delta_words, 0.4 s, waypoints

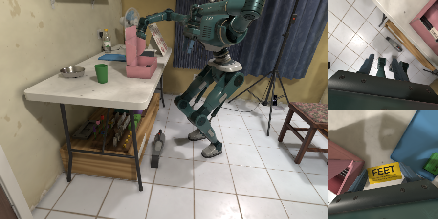R -212 297 1608, -28 93 -25, -58 5 82, 87. L 137 214 1152, -20 98 -7, -37 -1 93, 50. Base. Camera 1153, 2 47 88, 100 -4 0

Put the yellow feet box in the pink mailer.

R right 90 up 8 near 18 tipaway 3 cw 28 tipright 4 close 10 L right 0
